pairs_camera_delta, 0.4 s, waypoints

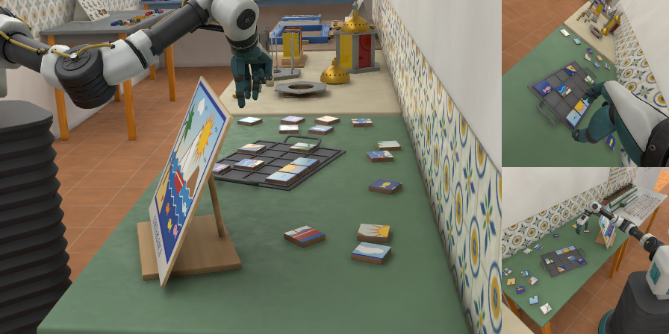R -9 -152 1533, 4 95 31, 26 -31 92, 64, tips 15 7 124, 23 86 125, 7 86 126, -10 40 66, -22 39 60. Base. Camera 1341, -4 -95 -31

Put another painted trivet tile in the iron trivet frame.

position x=-1 y=-1 z=+0 rotation rx=+0.0 ry=+0.0 rz=-0.1 grip=-1 thumb thumb_x=+0 thumb_y=+0 thumb_z=+0 index index_x=+0 index_y=+0 index_z=+0 middle middle_x=+0 middle_y=+0 middle_z=+0 ring ring_x=+0 ring_y=+0 ring_z=+0 little little_x=+1 little_y=+0 little_z=-1 | base forward=-33 left=-38 turn_left=+2.0
